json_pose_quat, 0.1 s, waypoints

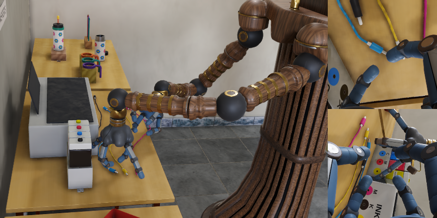R 699 16 127, 57 77 -28, 68 -26 68, 65, tips 0 -42 179, 43 0 179, 0 43 179, -43 0 179. L 848 169 44, -1 0 -100, -88 -47 1, 25, tips 0 23 163, 146 0 158, 0 -22 163, -146 0 157. Base. Camera 1213 1594 959, -33 -85 -41, -94 32 9
{"right": {"position": [0.699, 0.016, 0.127], "rotation": [0.045, -0.520, -0.607, -0.599], "gripper": 0.065, "thumb": [0.000, -0.042, 0.179], "index": [0.043, 0.000, 0.179], "middle": [0.000, 0.043, 0.179], "ring": [-0.043, 0.000, 0.179]}, "left": {"position": [0.848, 0.169, 0.044], "rotation": [0.003, 0.859, -0.513, -0.001], "gripper": 0.025, "thumb": [0.000, 0.023, 0.163], "index": [0.146, 0.000, 0.158], "middle": [0.000, -0.022, 0.163], "ring": [-0.146, 0.000, 0.157]}, "base": [0.000, 0.000, 0.000]}

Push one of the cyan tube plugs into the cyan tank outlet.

{"right": {"position": [0.699, 0.016, 0.126], "rotation": [0.043, -0.519, -0.608, -0.599], "gripper": 0.066, "thumb": [0.000, -0.043, 0.179]}, "left": {"position": [0.853, 0.165, 0.000], "rotation": [0.001, 0.854, -0.520, 0.000], "index": [0.146, 0.000, 0.157], "middle": [0.000, -0.023, 0.163]}}
